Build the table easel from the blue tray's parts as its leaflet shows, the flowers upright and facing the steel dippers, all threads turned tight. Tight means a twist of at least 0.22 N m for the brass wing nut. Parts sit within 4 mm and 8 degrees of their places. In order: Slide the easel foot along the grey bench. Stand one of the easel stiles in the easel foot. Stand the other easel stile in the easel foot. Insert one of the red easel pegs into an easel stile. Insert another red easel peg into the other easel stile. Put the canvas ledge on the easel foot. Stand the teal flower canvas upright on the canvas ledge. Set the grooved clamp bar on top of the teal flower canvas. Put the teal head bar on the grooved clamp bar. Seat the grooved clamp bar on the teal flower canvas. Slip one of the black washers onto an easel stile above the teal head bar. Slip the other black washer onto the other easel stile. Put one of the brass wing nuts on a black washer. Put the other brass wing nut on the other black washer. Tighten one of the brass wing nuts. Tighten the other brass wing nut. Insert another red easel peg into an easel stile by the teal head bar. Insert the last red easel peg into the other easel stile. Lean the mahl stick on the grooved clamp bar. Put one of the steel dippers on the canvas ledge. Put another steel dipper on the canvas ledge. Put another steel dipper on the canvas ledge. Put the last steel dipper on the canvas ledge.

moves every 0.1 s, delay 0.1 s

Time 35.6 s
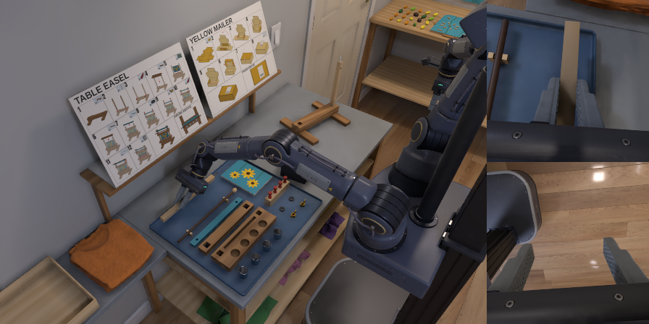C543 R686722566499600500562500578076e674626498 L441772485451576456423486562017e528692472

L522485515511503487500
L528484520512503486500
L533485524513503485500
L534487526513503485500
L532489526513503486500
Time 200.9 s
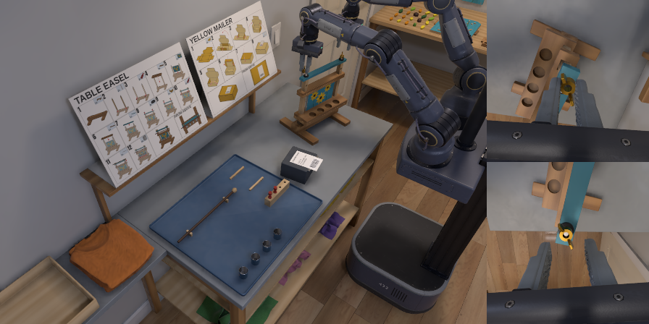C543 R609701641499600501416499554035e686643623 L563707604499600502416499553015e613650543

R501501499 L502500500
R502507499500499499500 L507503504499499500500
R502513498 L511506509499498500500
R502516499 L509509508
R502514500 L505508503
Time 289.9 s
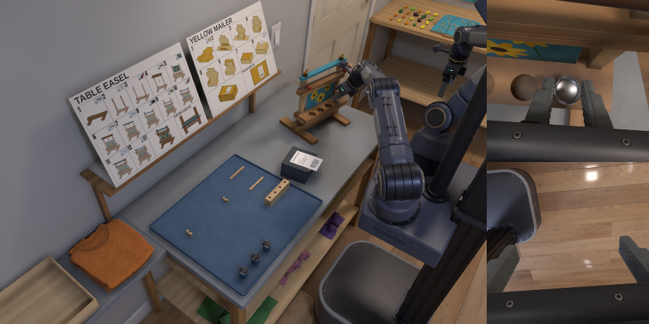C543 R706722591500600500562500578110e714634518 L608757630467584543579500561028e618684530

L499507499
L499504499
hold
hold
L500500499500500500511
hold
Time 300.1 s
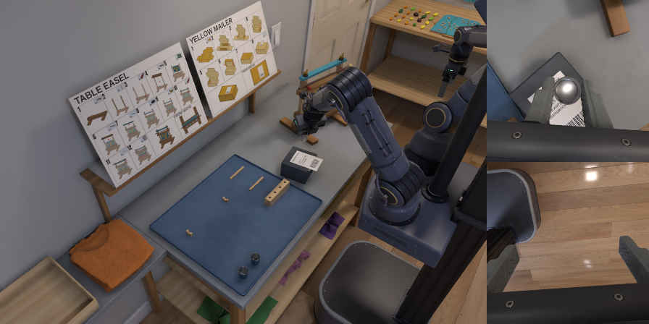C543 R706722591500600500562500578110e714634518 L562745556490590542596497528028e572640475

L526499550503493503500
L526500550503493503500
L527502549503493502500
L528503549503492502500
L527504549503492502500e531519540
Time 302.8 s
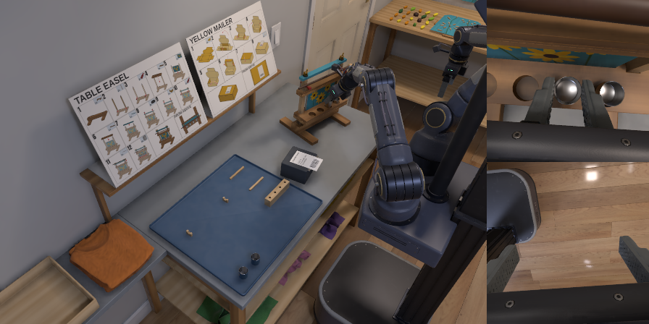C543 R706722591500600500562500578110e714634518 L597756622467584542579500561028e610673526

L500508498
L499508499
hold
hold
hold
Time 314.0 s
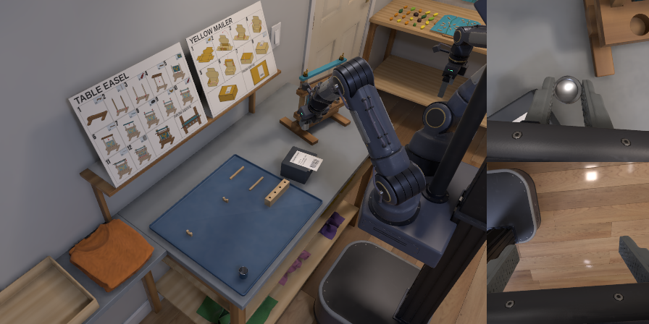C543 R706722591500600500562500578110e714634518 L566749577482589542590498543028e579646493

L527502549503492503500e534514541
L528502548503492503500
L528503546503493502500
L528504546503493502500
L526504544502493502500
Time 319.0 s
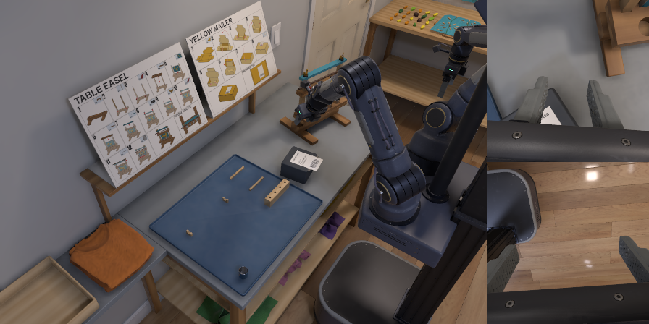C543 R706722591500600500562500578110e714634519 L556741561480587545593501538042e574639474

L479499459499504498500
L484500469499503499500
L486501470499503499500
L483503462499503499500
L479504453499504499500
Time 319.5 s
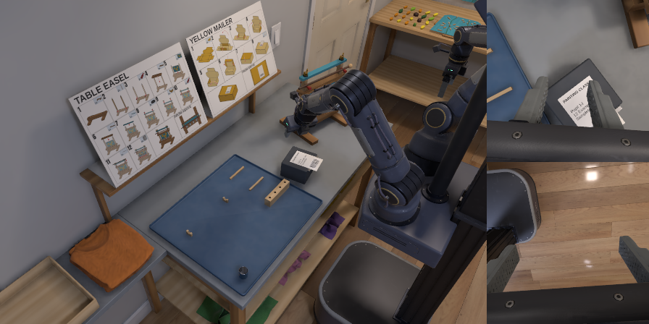C543 R706722591500600500562500578110e714634519 L546742542486589544595500531042e567639456

L479506449499504499500
L479508447499504498500
L479510447499504498500
L480510448499503499500
L481512447499503499500
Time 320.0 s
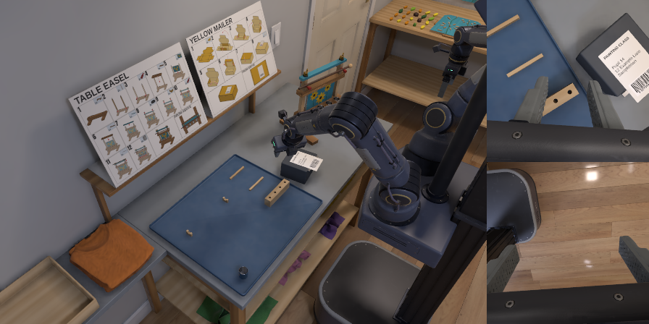C543 R706722590500600500562500578110e714634519 L534746516491590543597498525042e565642435

L481513446500503499500
L481513446
L481514447500502500500e502513466
L482514448500503500500
L482515447
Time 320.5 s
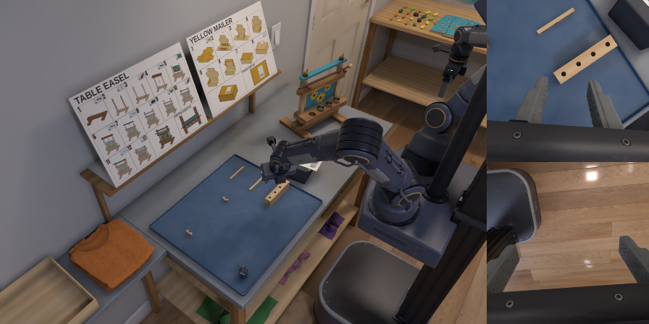C543 R706722590500600500562500578110e714634519 L524752489494590544598497520042e566649417

L482514448501502501500
L483515448
L482515448501502501500
L482515447
L481514448501501501500
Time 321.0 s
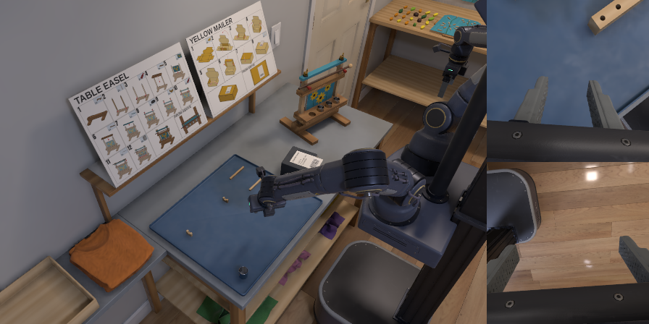C543 R706722590500600500562500578110e714634519 L514760461495589546599497517042e567658402

L482514449501501501500
L481514449502502501500
L481513449501502501500
L481513451501502502500
L484512458501502502500
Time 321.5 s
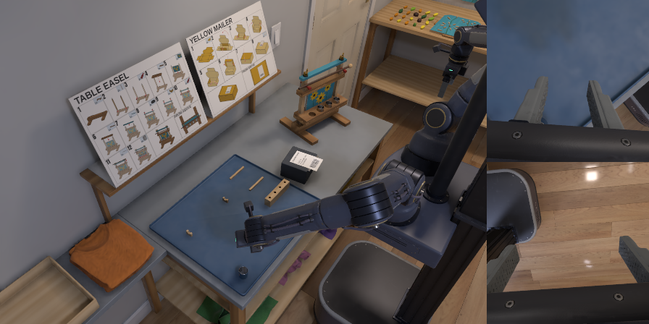C543 R706722590500600500562500578110e714634519 L504768434495587548599499514042e568670391

L487510467501502501500
L492506481
L497503492
L500500499
L501499501500500501500
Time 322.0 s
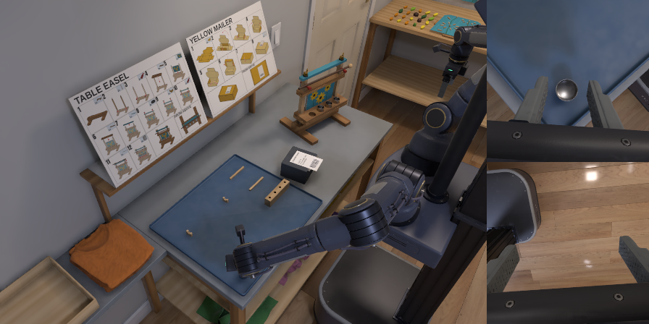C543 R706722590500600500562500578110e714634519 L499772422495587550599500511042e566677388

hold
hold
L500511501
L501523501
L501527500e494521495
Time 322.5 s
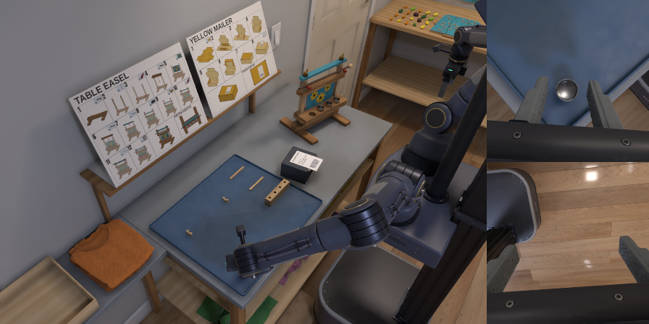C543 R706722590500600500562500578110e714634519 L499775422494587550599500511042e566680387

L500523500e495518496
L500514500499500500500e497511498
hold
hold
L501499501500500500460
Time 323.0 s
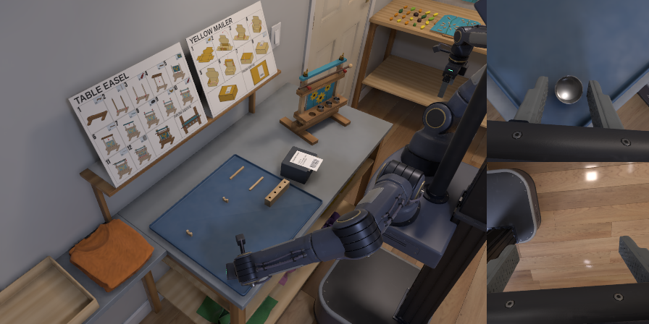C543 R706722590500600500562500578110e714634518 L499783422494587549599500511042e564685386

L501499501500500500460
L501499501500500500460
hold
L500499500500500500460
hold
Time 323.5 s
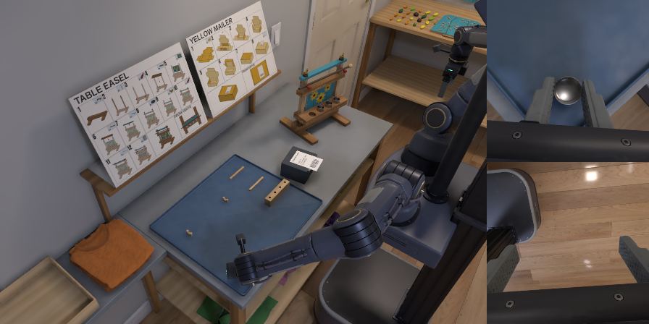C543 R706722590500600500562500578110e714634518 L499783422495587549599500511029e564685386

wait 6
L502500501
hold
hold
hold
L500486501
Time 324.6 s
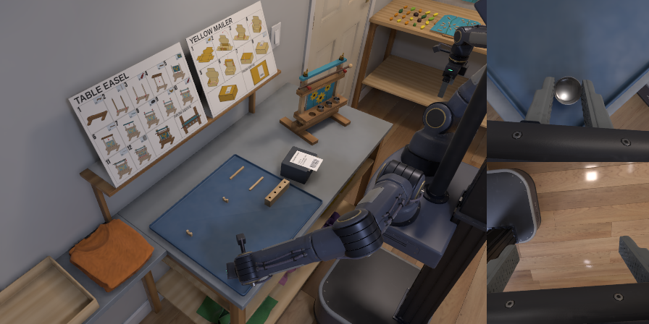C543 R706722590500600500562500578110e714634518 L499783422494587549599500511028e564685386

L501474502
L503472505
L506479511500499500500
L511482524499498500500
L516482537
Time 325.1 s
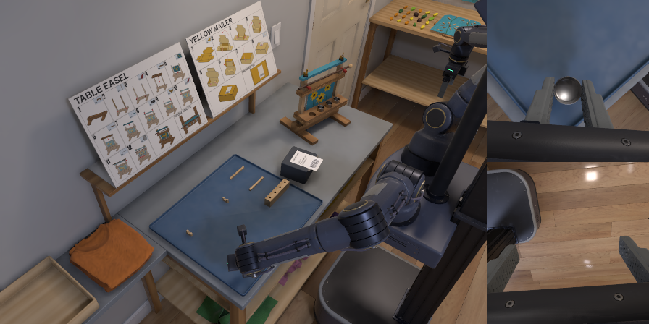C543 R706722590500600500562500578110e714634518 L501772426494587549599500512028e567674389

L520481546498499500500
L522481550498499499500
L523481552499498499500
L522482551499498500500
L521482550
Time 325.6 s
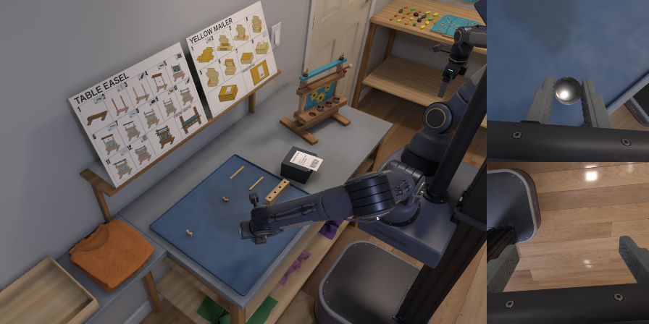C543 R706722590500600500562500578110e714634518 L511763450493589546599500515028e569658400

L521482551499499500500
L521483552
L521483552500498500500
L521483551500498500500
L521483552500498500500
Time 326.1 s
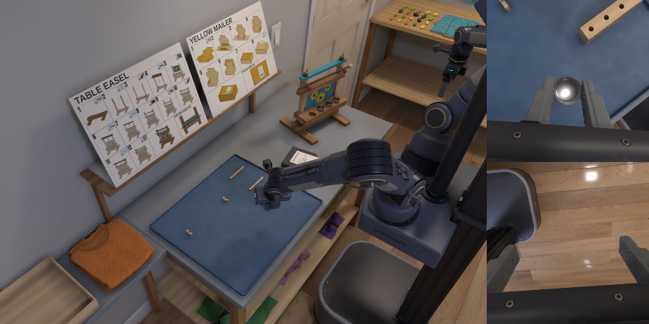C543 R706722590500600500562500578110e714634518 L522754477491589544598501518028e569647414

L520484552500498501500
L520484554500498501500
L520484553501497500500
L520485552502497500500
L520485554502497501500
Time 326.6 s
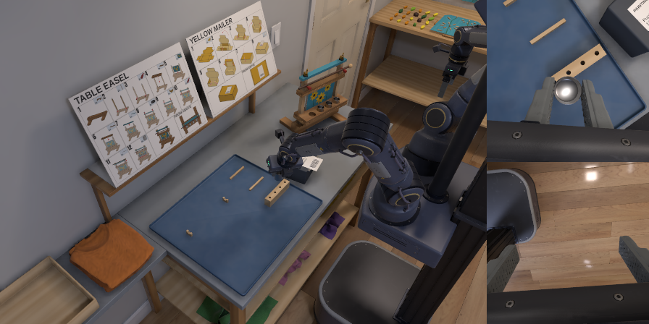C543 R706722590500600500562500578110e714634518 L533746505489589544597501523028e569641431

L519486554502497501500
L520488554502496501500
L520490553502496501500
L520491554503495501500e502497541
L522493555503495500500e504498545
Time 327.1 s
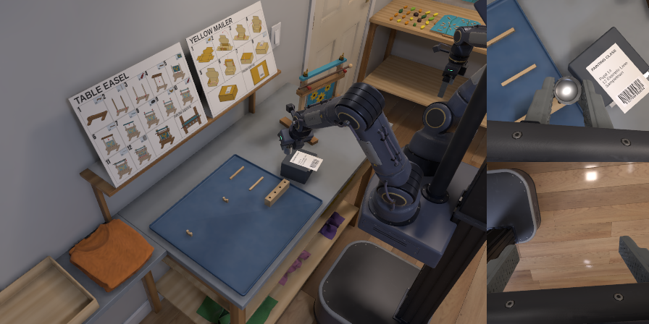C543 R706722590500600500562500578110e714634518 L543740533484587546596502529028e570638451

L523495554503495500500e509498548
L523497553503494501500e515499550
L523500552503494501500e518502550
L523502551502494500500
L524505551502494500500
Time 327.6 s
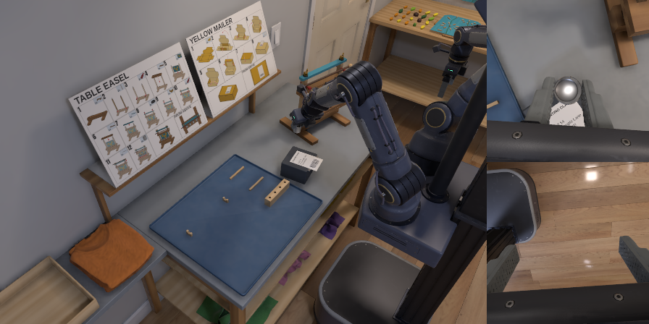C543 R706722591500600500562500578110e714633519 L555739561479585548592501538028e577638477

L526507551502494500500
L527509550501493500500
L526510548501493500500
L525512548501493500500
L523513545500493499500
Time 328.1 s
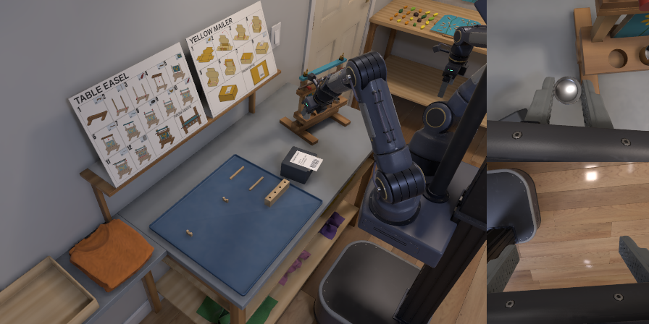C543 R706722591500600500562500578110e714633519 L569744588473584546587500549028e590647502

L519513536500494499500
L513512527500495500500
L508511520500494500500
L505511516500494500500
L503507509500496500500
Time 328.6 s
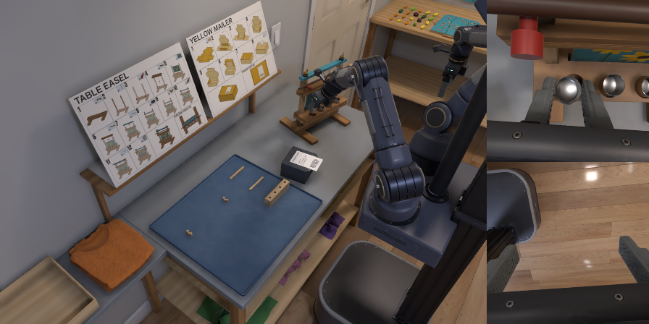C543 R706722591500600500562500578110e714633518 L577751604469585542581500559028e597658515

L501502502
L500499499
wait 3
L500499498
hold
L499499498
hold
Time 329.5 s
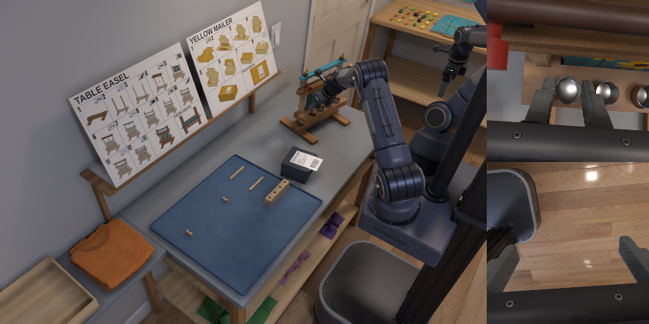C543 R706722591500600500562500578110e714633518 L577753606468585541579500561028e598659516

L500499498
hold
L500502498501500500500
L500508498502500500500
L500511498502500501500
L500510499
L500508500
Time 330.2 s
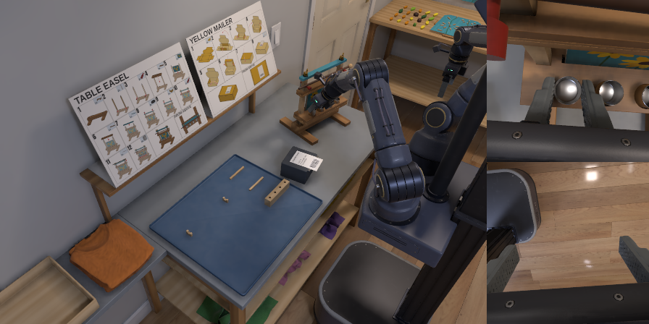C543 R706722591500600500562500578110e714633519 L577756606467584543579500561028e599661517

L500507500
L500506499
hold
hold
L500499499500500500511
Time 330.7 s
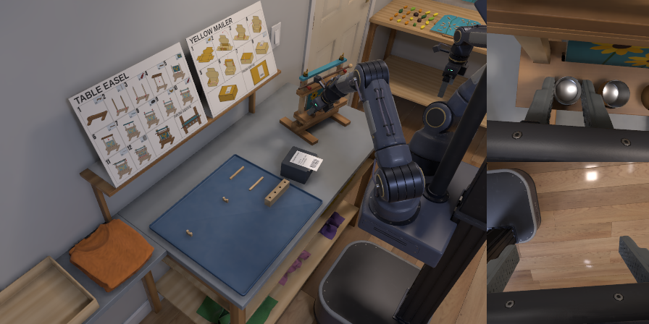C543 R706722591500600500562500578110e714633518 L577759606467584543579500561028e600662518

hold
hold
hold
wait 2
L501498498
L504489493
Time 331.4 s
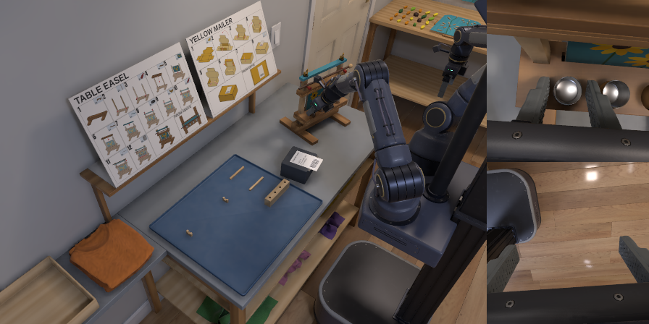C543 R706722591500600500562500578110e714633518 L577759606467584543579500561039e600662518

L508479489501500500460
L511472490503500502500
L513468494505501504500
L517461499506501506500e522479484
L521454504507500507500
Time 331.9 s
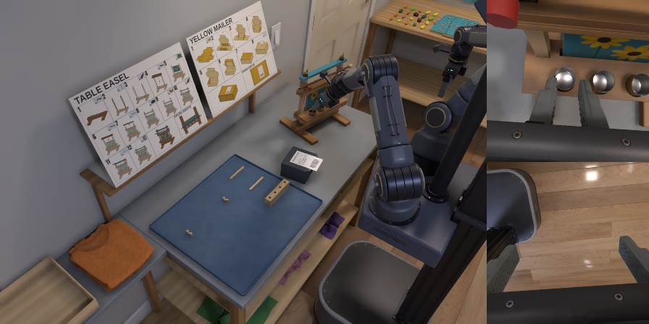C543 R706722591500600500562500578110e714633519 L582747603465581548580500560008e607651511

L523450512509499508500
L521452520511499509500
L515458525512499509500
L510465527511500509500
L504476522509500507500
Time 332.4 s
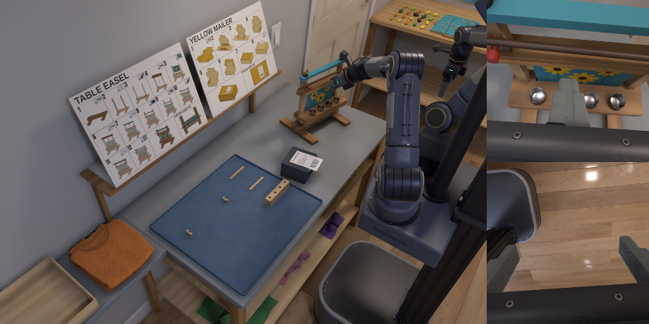C543 R706722591500600500562500578110e714634518 L592723612453565560579500561000e622648508

L500485515507500505500
L499493507
hold
hold
hold
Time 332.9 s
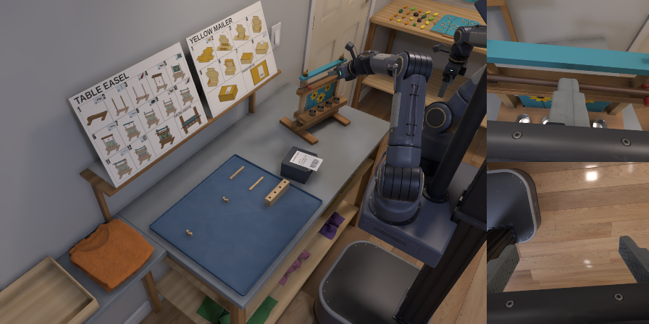C543 R706722591500600500562500578110e714634518 L592718618450557565579500561000e625650509

hold
L496499503
L492499507501500500500
L491500508
L493499507
L495499506
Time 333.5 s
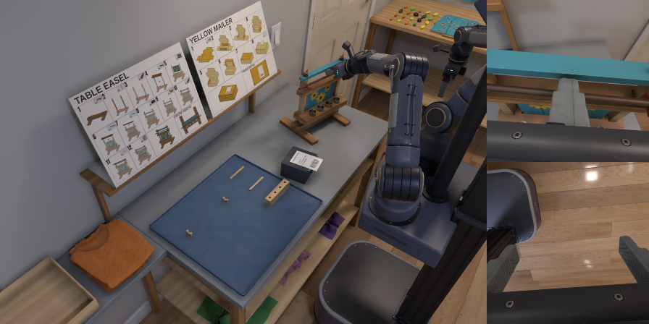C543 R706722591500600500562500578110e714634518 L589718621450557565579500561000e623652512

L495499505
L498499501
L501499497
L503499494
L505499492500500500540
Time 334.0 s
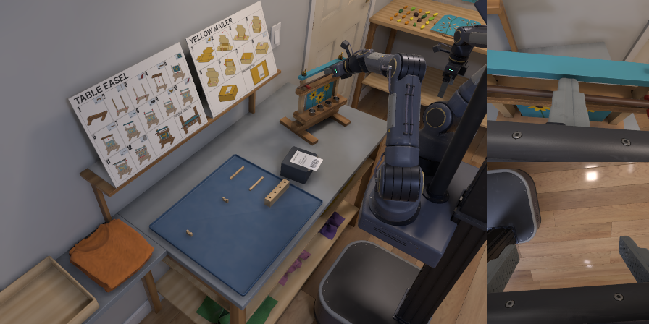C543 R706722591500600500562500578110e714634518 L589718622450557565579500561000e623653512

L509499487500500500540
L514498481500500500540
L520497474500500501540
L523496469500500501540
L522496471500500500540
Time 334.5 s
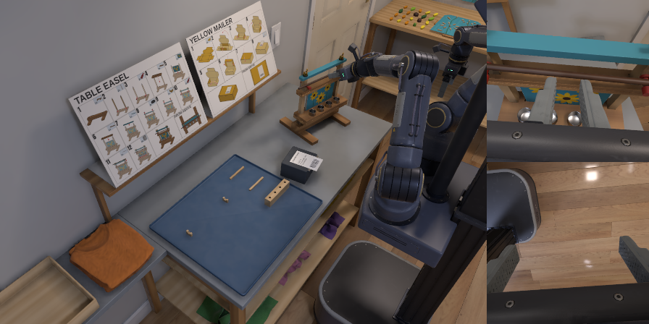C543 R706722591500600500562500578110e714634518 L597717612450556566579500561039e631647504

L517496477500500500540
L509498487500500500540e503494491
L503499495500500500540e498497497
L499500498500499500528e497499501
Le500500501
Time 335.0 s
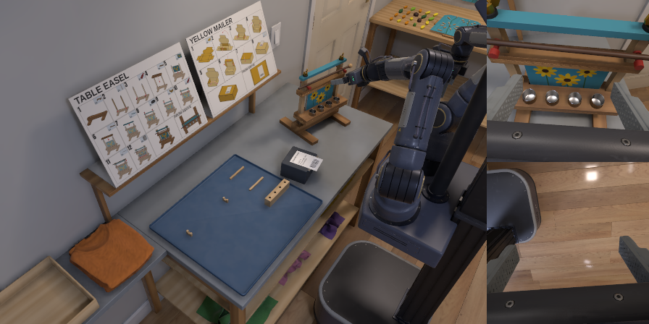C543 R706722591500600500562500578110e714633518 L602716606450556566579500561110e634643499

hold
hold
hold
hold
hold
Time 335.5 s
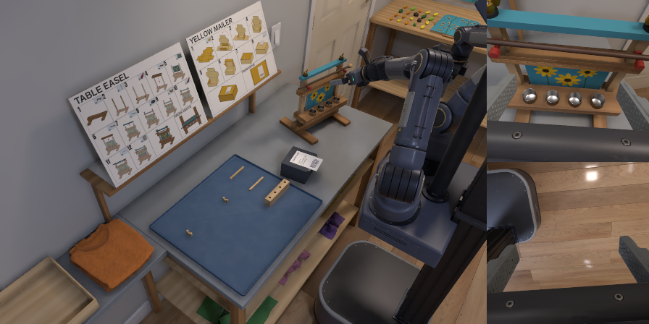C543 R706722591500600500562500578110e714633518 L602716606449556566579500561110e634644500

hold
hold
hold
hold
hold
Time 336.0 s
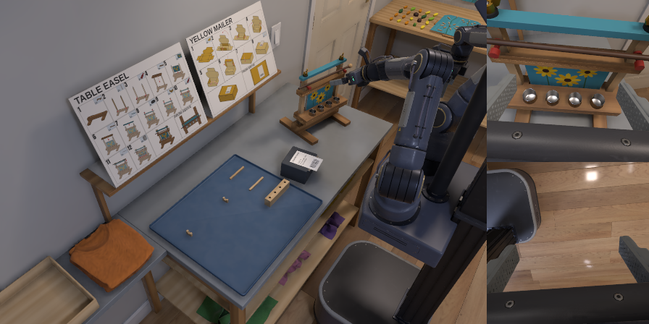C543 R706722591500600500562500578110e714633518 L602716606449556566579500561110e634644500

done
